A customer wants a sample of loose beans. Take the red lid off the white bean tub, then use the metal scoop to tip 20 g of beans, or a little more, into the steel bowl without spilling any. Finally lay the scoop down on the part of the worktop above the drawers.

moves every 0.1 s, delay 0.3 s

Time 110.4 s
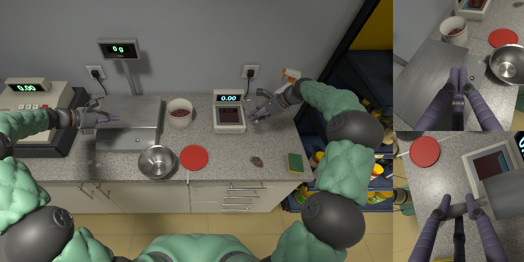C554 R559675398441580510489480597029e583588313 L414667390572553545563478425002e397582297

R441470510487517510500
R442472513487518510500
R443474515487518510500
R445476517487518509500
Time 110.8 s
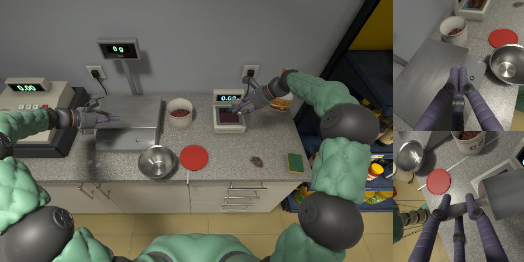C554 R540664400434574510510495599029e576584313 L414667390572553545563478425002e397582297

R446477518487517509500
R446478518487517510500
R446479518487518510500
R447480519487518510500
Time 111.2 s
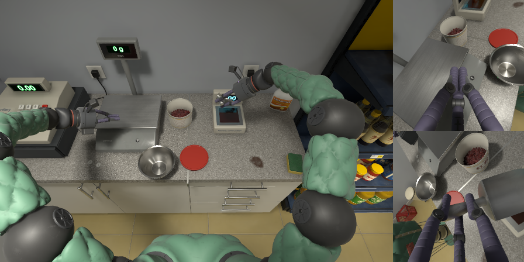C554 R521657406429569513529512595029e569583316 L414667390572553545563478425002e397582297

R448482519487518510500
R451483521487518510500
R453487521487518509500
R456489523487518509500
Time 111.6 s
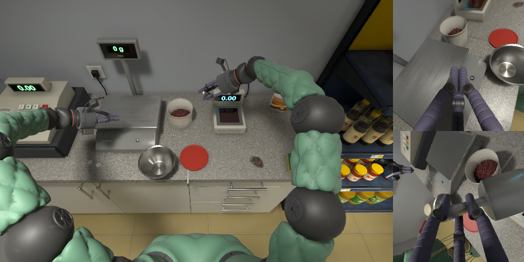C554 R504651413425564517545530584029e561584319 L414667390572553545563478425002e397582297

R458492523487518510500
R461493523487518510500
R463495524487518510500
R464497524487518509500
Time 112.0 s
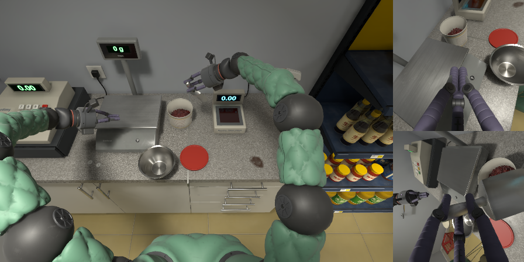C554 R489647420423559523556547568029e553587323 L414667390572553545563478425002e397582297

R464499525487518509500
R466499524488517509500
R476498516492512507500
R488498508496507504500
